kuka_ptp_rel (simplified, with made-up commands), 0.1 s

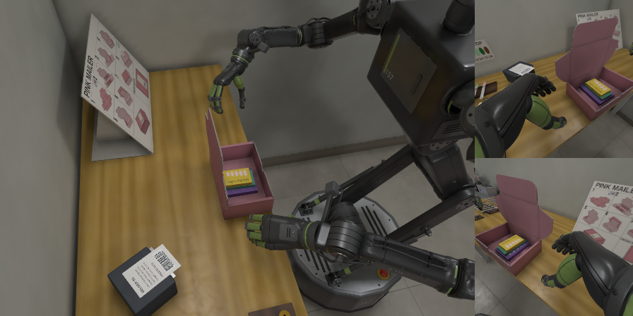R joints 13 47 -11 104 78 -56 7, 479 -224 886, -2 56 -83, 95 26 16, 65, tips 15 7 124, 21 87 125, 4 87 125, -13 87 121, -27 90 109. L joints 32 64 -46 109 79 -32 26, 478 197 887, 0 -57 -82, -97 20 -14, 64, tips 15 -7 125, 21 -86 125, 4 -87 125, -12 -87 122, -27 -89 109. Torso joints 414. Base. Camera 688 620 1680, -17 -62 -77, -97 23 4

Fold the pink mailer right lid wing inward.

R: PTP_REL {A1 0.00, A2 -0.04, A3 -0.02, A4 0.01, A5 -0.14, A6 0.04, A7 0.41}
R: GRIP(64.6)
L: GRIP(64.6)
